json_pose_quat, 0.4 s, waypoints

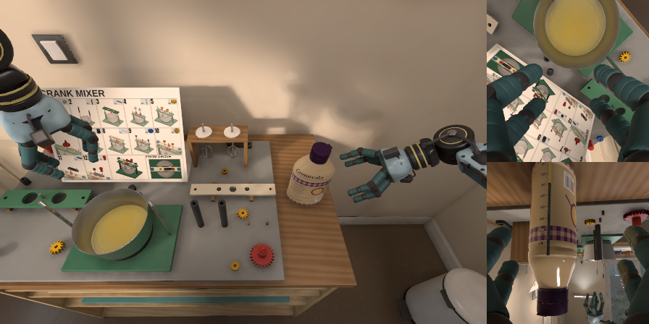R 497 -290 999, 7 77 -63, -100 9 0, 100, tips 18 -58 131, 19 58 131, -19 58 131, -19 -59 131. L 419 332 1162, 0 0 -100, -65 76 0, 45, tips 18 31 131, 19 -30 131, -19 -30 131, -19 30 131. Base. Head 0 50. Camera 130 0 1500, 64 0 -77, 0 -100 0
{"right": {"position": [0.497, -0.290, 0.999], "rotation": [0.318, -0.609, 0.667, 0.288], "gripper": 0.100, "thumb": [0.018, -0.058, 0.131], "index": [0.019, 0.058, 0.131], "middle": [-0.019, 0.058, 0.131], "ring": [-0.019, -0.059, 0.131]}, "left": {"position": [0.419, 0.332, 1.162], "rotation": [0.001, 0.344, -0.939, -0.001], "gripper": 0.045, "thumb": [0.018, 0.031, 0.131], "index": [0.019, -0.030, 0.131], "middle": [-0.019, -0.030, 0.131], "ring": [-0.019, 0.030, 0.131]}, "base": [0.000, 0.000, 0.000], "head": [0.002, 0.873]}

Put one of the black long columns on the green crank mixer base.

{"right": {"position": [0.497, -0.289, 1.000], "rotation": [0.319, -0.610, 0.665, 0.288], "gripper": 0.101, "index": [0.019, 0.059, 0.131]}, "left": {"position": [0.418, 0.322, 1.156], "rotation": [0.001, 0.376, -0.926, -0.001], "gripper": 0.038, "thumb": [0.018, 0.026, 0.130], "index": [0.019, -0.022, 0.129], "middle": [-0.019, -0.023, 0.129], "ring": [-0.019, 0.022, 0.129]}}
